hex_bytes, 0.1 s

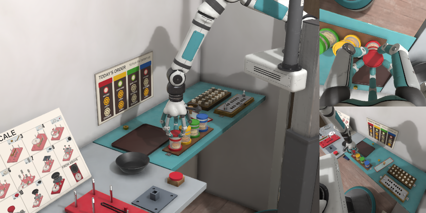R 63 882 1774, 0 100 0, -96 0 -27, 49, tips 0 -31 146, 31 -10 146, 20 27 146, -20 27 146, -30 -10 146. Base. Camera 971, 0 40 92, 100 1 0

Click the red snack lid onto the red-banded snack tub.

8007FB811800800800C84800800800800800800800800800800800800800800800800800800
